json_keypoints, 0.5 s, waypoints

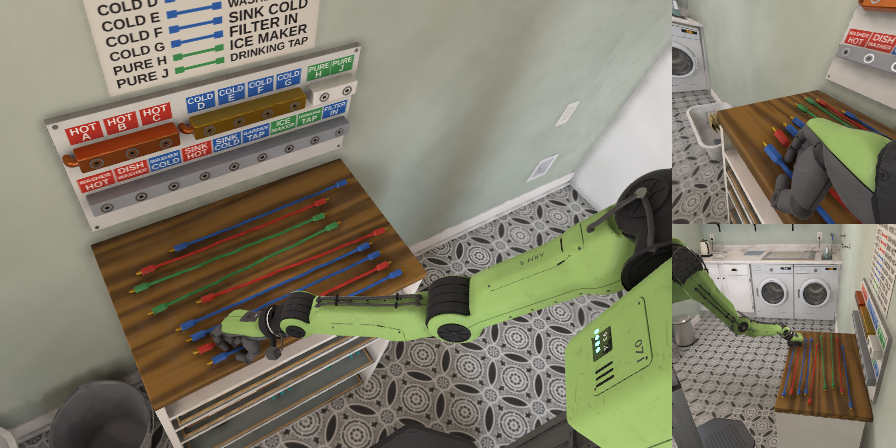R 617 -77 857, 9 30 -95, 96 -26 1, 9, tips 17 30 106, 18 64 107, 6 44 74, -10 40 66. Base. Camera 437 304 1904, 4 -60 -80, -96 -24 13
{"arm": {"points": [605.5, -112.7, 971.1, 602.5, -72.8, 857.0, 630.8, -80.5, 857.4], "thumb": [17.5, 29.8, 106.5], "index": [17.9, 64.3, 107.3], "middle": [6.4, 43.9, 73.8], "ring": [-9.7, 40.3, 65.7]}, "base": [0.0, 0.0, 0.000]}

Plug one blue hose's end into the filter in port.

{"arm": {"points": [605.6, -113.2, 968.0, 605.8, -74.2, 854.1, 625.5, -79.6, 854.1], "thumb": [17.4, 34.8, 106.5], "index": [18.9, 56.3, 107.6], "middle": [6.3, 43.6, 73.1], "ring": [-9.8, 40.2, 65.2]}, "base": [-0.1, 0.0, 0.000]}
